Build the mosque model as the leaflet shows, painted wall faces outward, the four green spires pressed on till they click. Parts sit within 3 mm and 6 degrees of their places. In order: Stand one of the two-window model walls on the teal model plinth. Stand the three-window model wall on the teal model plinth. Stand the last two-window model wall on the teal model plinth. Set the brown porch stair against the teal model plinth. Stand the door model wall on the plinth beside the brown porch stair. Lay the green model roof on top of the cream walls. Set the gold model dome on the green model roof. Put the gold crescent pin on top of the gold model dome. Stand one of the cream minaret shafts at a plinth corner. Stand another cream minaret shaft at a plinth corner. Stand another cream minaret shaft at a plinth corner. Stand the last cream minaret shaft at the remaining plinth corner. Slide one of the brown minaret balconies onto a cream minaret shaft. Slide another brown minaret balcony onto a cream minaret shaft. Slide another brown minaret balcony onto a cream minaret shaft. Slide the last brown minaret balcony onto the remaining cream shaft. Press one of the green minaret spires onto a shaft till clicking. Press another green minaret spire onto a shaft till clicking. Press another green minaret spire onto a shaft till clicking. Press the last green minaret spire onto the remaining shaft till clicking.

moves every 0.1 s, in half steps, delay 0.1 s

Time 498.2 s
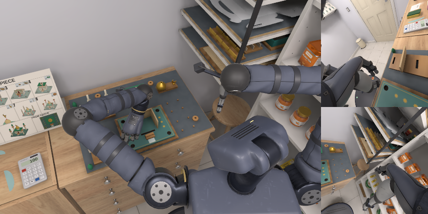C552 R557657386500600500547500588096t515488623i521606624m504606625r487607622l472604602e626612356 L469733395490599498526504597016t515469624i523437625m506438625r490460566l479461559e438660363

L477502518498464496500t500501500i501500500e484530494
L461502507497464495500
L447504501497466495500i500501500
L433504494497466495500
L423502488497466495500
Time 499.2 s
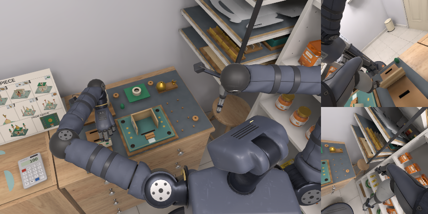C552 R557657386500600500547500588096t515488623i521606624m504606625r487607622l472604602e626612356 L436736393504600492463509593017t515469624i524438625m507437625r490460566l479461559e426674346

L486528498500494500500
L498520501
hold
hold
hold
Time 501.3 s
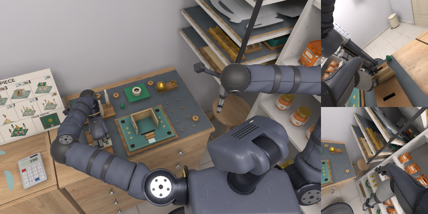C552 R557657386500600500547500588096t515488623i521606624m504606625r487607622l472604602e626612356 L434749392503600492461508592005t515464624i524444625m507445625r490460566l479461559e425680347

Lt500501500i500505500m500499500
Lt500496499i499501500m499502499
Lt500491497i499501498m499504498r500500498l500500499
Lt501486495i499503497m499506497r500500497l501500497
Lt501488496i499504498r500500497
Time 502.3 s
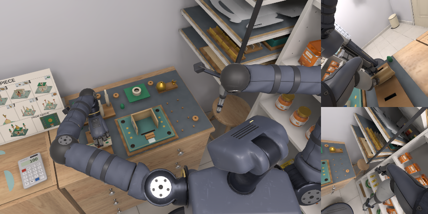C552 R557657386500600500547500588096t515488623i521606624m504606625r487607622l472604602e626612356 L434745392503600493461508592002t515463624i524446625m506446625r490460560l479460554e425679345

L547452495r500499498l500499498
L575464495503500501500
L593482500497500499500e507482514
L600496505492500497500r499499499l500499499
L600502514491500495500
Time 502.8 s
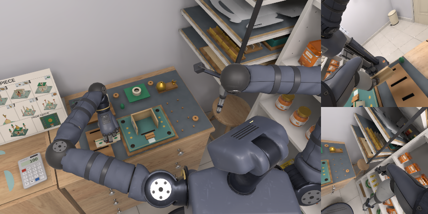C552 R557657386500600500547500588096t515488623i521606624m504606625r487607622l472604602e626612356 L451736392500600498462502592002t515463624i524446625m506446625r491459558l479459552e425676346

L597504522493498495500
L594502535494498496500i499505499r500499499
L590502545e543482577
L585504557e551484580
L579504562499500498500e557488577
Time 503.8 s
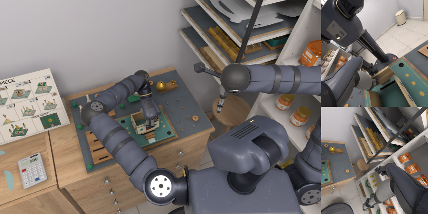C552 R557657386500600500547500588096t515488623i521606624m504606625r487607622l472604602e626612356 L490741413503600492461509592002t515463624i524446625m506447625r490458556l478458551e446673377

hold
L500500500
hold
hold
L499504503503502501500
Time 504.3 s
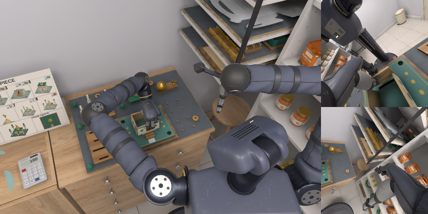C552 R557657386500600500547500588096t515488623i521606624m504606625r487607622l472604602e626612356 L490742413503600492461508592002t515463624i524446625m506447625r490458556l478458551e446673377

L500508504
L500508504501502502500
L498508505502502504500
L498508505504502503500
L499506503
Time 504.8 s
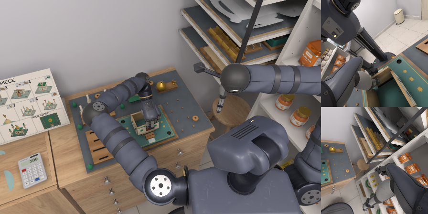C552 R557657386500600500547500588096t515488623i521606624m504606625r487607622l472604602e626612356 L490744414501600494463506593002t515463624i524446625m506447625r490458556l478458551e447674378

L500506500
L500508500
L500508500
L500508500
L500510500
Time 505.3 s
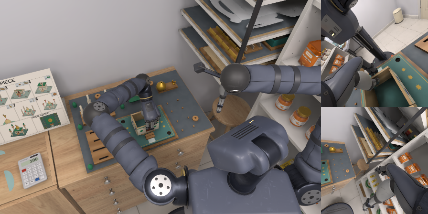C552 R557657386500600500547500588096t515488623i521606624m504606625r487607622l472604602e626612356 L490746414501600495463505593002t515463624i524446625m506447625r490458556l478458551e447675379

L500510500
L500508500
hold
hold
Lt501493498i499503499m500503499
Lt500498500i500501500m500501500
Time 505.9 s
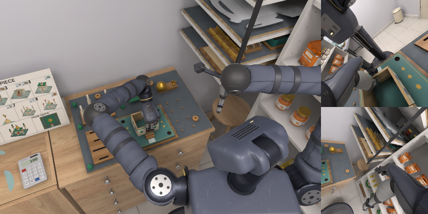C552 R557657386500600500547500588096t515488623i521606624m504606625r487607622l472604602e626612356 L490748414501600495463505593004t515464625i524445626m507446626r490458556l478458551e447676379

Lt500501500i500499500m500499500
Lt500502500i500498500m500498500
Lt500503500i500496500m500496500
Lt500505500i500493500m500493500r500500501l500500501
Lm500493500r500501502
Lt500502500i500496500r500502506l501502505
Lr500501504l500501503
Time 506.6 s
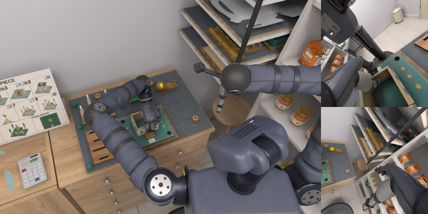C552 R557657386500600500547500588096t515488623i521606624m504606625r487607622l472604602e626612356 L490748414501600495463505593016t515469624i524438626m507438625r490459559l478459553e447676379

Ll500501502
L500494500r500500502l500500502
L500476500l500500503e502484499
L499458503500496500500t500505500i500494500m500495500r500500502l500500502
L496448515500486500500t500514500i500486500m500486500r500500502l500500502
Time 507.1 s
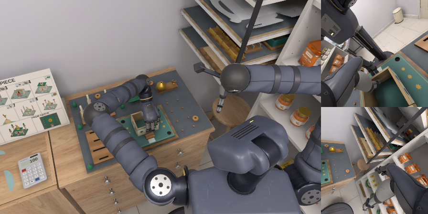C552 R557657386500600500547500588096t515488623i521606624m504606625r487607622l472604602e626612356 L490743415501600495462505592019t515470624i524436626m507436625r490459563l478460558e447673378

L493450528500476500500t500521500i500479500m500479500r500500502
L490468536500468500500r500500502
L489486541498464501500l501501501e503500501
L487496542500462500500e504500505
L489498541500462500500e502506504
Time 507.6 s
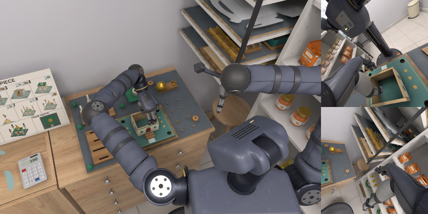C552 R557657386500600500547500588096t515488623i521606624m504606625r487607622l472604602e626612356 L487736423502600494439506579060t515491625i524415626m507415625r490460566l478461559e447672378

L489500541500462500500e496522502
L489502541500462500500
L489506541502462499500
L489506543502462499500
L489506541500462500500e498520501
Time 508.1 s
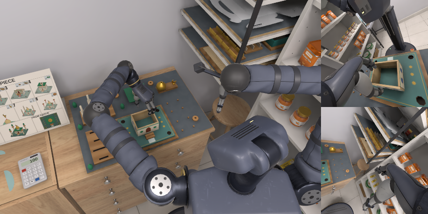C552 R557657386500600500547500588096t515488623i521606624m504606625r487607622l472604602e626612356 L484736435505600495415506553061t515491624i524415626m507415625r490460566l479461560e447676379

L490506540501462502500e497518499
L489508541503462501500
L489508541502462499500
L489510541502462499500e497518499
L489508543502464499500e500516500
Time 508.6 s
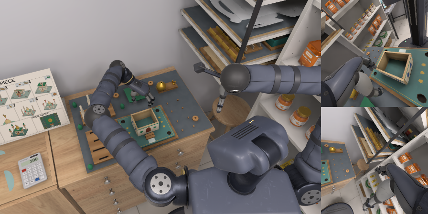C552 R557657386500600500547500588096t515488623i521606624m504606625r487607622l472604602e626612356 L481738447506600498401506516061t515491624i524415626m507415625r490460566l479461560e446681379

L489508541500464500500e502514504
L491508542501462502500e502508504
L489510541503462501500e499504498
L489508541503462501500e497512499
L489506541502462499500
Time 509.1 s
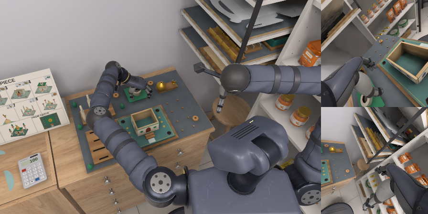C552 R557657386500600500547500588096t515488623i521606624m504606625r487607622l472604602e626612356 L478741459506600500402506480061t515491624i524415626m507415625r490460566l479461560e447684380

L489510541502462499500
L489510541502462499500
L490508540501462502500
L490508540501462502500
L491510542503462501500
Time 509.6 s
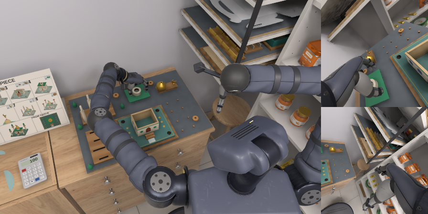C552 R557657386500600500547500588096t515488623i521606624m504606625r487607622l472604602e626612356 L475743469506600502414506450061t515491624i524415626m507415625r490460566l479461560e448686381

L489512541502462499500
L489512541502464499500
L490512538501466502500e515496513
L493514532501470502500e513496509
L496522520503482501500e508506507
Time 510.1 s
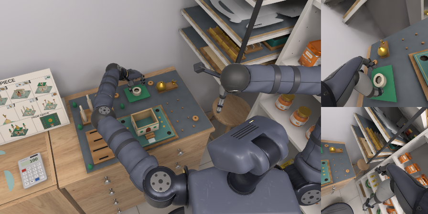C552 R557657386500600500547500588096t515488623i521606624m504606625r487607622l472604602e626612356 L472746480505600504435506424061t515491624i524415626m507415625r490460566l479461560e451686384

L497528508500492500500e507510505
L499518503500498500500e504506500
hold
hold
hold
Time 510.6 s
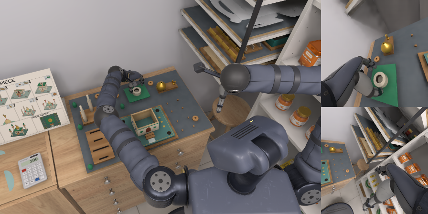C552 R557657386500600500547500588096t515488623i521606624m504606625r487607622l472604602e626612356 L471751482504600505440507420061t515491624i524415626m507415625r490460566l479461560e452688385

hold
L500514500
L500528500
L502534499
L500528500
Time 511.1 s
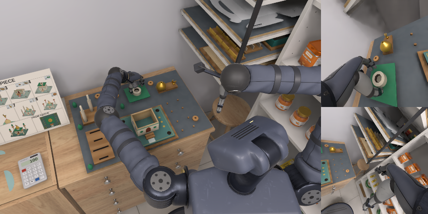C552 R557657386500600500547500588096t515488623i521606624m504606625r487607622l472604602e626612356 L471756482504600505440507420061t515491624i524415626m507415625r490460566l479461560e453690385

L500516500
hold
hold
Lt500495500i500504500m500504500
Lm500505500
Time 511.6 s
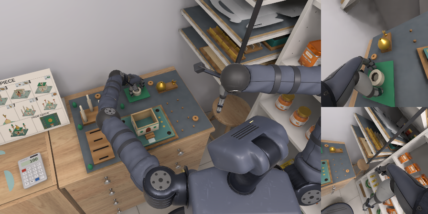C552 R557657386500600500547500588096t515488623i521606624m504606625r487607622l472604602e626612356 L471758482504600505440507420060t515491624i524416626m507416625r490460566l479461560e453692385

Lt500495500i500504500m500505500
Lt500496500i500505500m500505500
Lt500496500i500505500m500505500
Lt500496500i500505500m500505500
Lt500501500i500506500m500505500
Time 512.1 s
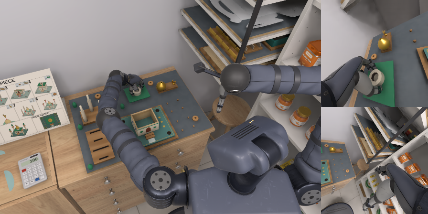C552 R557657386500600500547500588096t515488623i521606624m504606625r487607622l472604602e626612356 L471758482504600505440507420046t515485625i524424626m507424626r490460566l479461560e453692385

Lt500498499i500502499m500502499
Lt500490499i499504499m500504499r500500498l500500498
Lt501481497i499505499m499505498r500500497
L502496499t501481497i499507499m499507498r500500497l501500497
L501484497t501481497i499509499m500509498r500500497
L499470494r500500497l501499497
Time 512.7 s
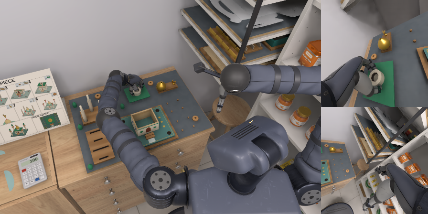C552 R557657386500600500547500588096t515488623i521606624m504606625r487607622l472604602e626612356 L471757482504600505440506420044t515483624i524425625m506425625r490460563l479461557e453691385

L495454476i499510498r500500497
L491446453r500500497l500500498
L486446429502500499500t501482497r500499497l500500498e431448431
L485452414e431452420
L491456407i499509499r500499498l500499498e438460417
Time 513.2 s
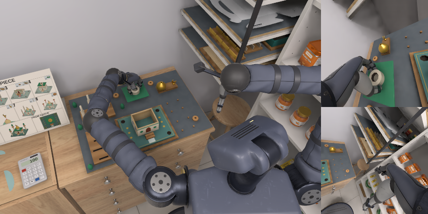C552 R557657386500600500547500588096t515488623i521606624m504606625r487607622l472604602e626612356 L469744467504600506440508420043t515484624i524425625m506425625r490459558l479460553e438680371

L497460406e446470415
L509460407e454478418
L521460410r499499499l500499499
L534460413e469500431
L544462417e475508439
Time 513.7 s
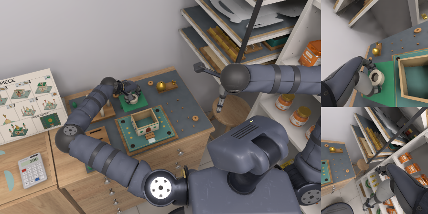C552 R557657386500600500547500588096t515488623i521606624m504606625r487607622l472604602e626612356 L471734445504600507440508420043t515484624i524425626m506425625r490458556l478459551e426675348

L552464419
L553474426
L541504443
L528534462
L514544482
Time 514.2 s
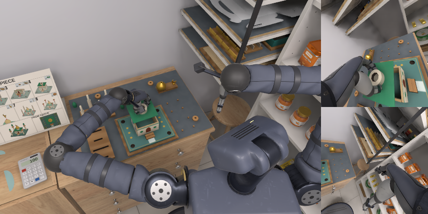C552 R557657386500600500547500588096t515488623i521606624m504606625r487607622l472604602e626612356 L484730426504600507440508420043t515484624i524425626m506425625r490458556l478458551e423678338

L505534496
L500518500
hold
L500500500
hold
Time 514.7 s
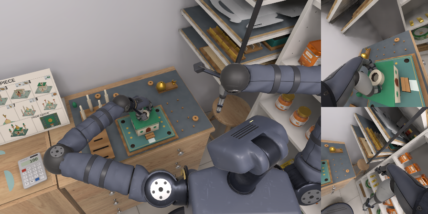C552 R557657386500600500547500588096t515488623i521606624m504606625r487607622l472604602e626612356 L485736425504600506440507420043t515484624i524425626m506425625r490458556l478458551e423679338

hold
L500502500497500499500
L503506501
L503508501
L500510500
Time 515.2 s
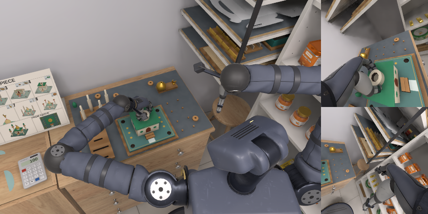C552 R557657386500600500547500588096t515488623i521606624m504606625r487607622l472604602e626612356 L485737425505600505440507420043t515484624i524425626m506425625r490458556l478458551e423679339

L500510500
L500508500
L502504499
hold
hold
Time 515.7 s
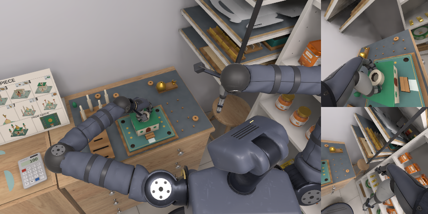C552 R557657386500600500547500588096t515488623i521606624m504606625r487607622l472604602e626612356 L485739425505600505440507420046t515485624i524424626m506424626r490458556l478458551e423679339

L500502500
L500504500t502486498i499507499m500507498r500499500
Lt501495500i500502500m500502500
Lt500501500i500499500m500499500r500501500
Lt500502500i500498500m500498500r500501500
Lt500503500i500497500m500497500
Lt500504500i500496500m500496500
Lt500508500i500492500m500493500r500500503l500501504
Lt500508500i500494500r500501504l500501503
Lt500508500r500501507l501502506
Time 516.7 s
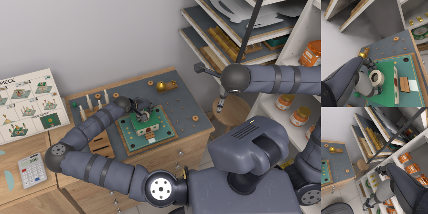C552 R557657386500600500547500588096t515488623i521606624m504606625r487607622l472604602e626612356 L485739425505600505440507420058t514490624i524416626m507417626r490459559l478459554e423679340

Lt501506500l501501504
L499500498r500500504l500500503
L499484498t502503500r500500502l500500502
L501462502500500500500t502506500i500495500m500495500r500500502
L503436512t500501500
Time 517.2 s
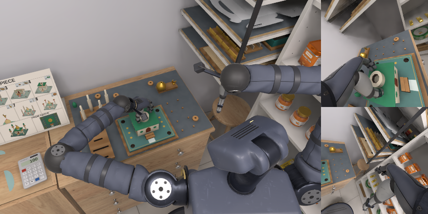C552 R557657386500600500547500588096t515488623i521606624m504606625r487607622l472604602e626612356 L485734425504600504440506420070t516498624i524413626m507413626r490460566l478461559e423679339

L509426529500498500500
L521454557500496500500t499498500
L529490584498494501500
L531516598498492501500t500499500
L532526600500492500500t500499500
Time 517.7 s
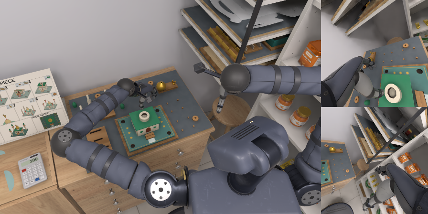C552 R557657386500600500547500588096t515488623i521606624m504606625r487607622l472604602e626612356 L490727442504600503443505418070t515496624i524411626m507411626r490459566l478461559e430672355

L533530597503492501500e555490587
L532530595503492501500e560496584
L531528596503492501500e562508579
L531530598501492502500e568518576
L531532598501492502500e577522576
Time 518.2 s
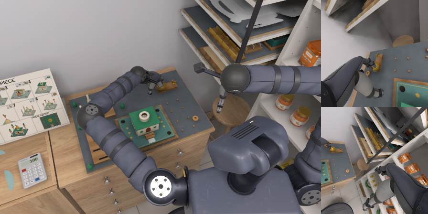C552 R557657386500600500547500588096t515488623i521606624m504606625r487607622l472604602e626612356 L500736471503600503450504414069t515495624i524411626m507411626r490459566l478461559e447673378

L531532598503492501500
L529532593503492501500
L525534579503492501500
L514536549
L504534518
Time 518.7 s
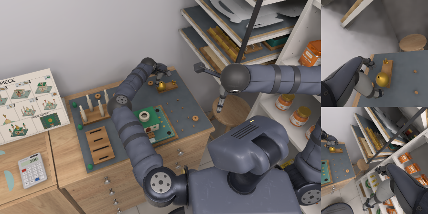C552 R557657386500600500547500588096t515488623i521606624m504606625r487607622l472604602e626612356 L506744490503600504454504411069t515495624i524411626m507411626r490459566l478461559e467683394

L496520502
L497506499
hold
hold
L500512500
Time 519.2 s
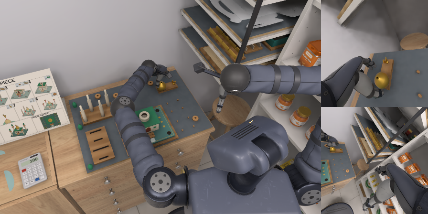C552 R557657386500600500547500588096t515488623i521606624m504606625r487607622l472604602e626612356 L506746490502600505454505411069t515495624i524411626m507411626r490459566l478461559e467685394

L500522500
L500530500
L500534500e506512504
L500530500
L500520500
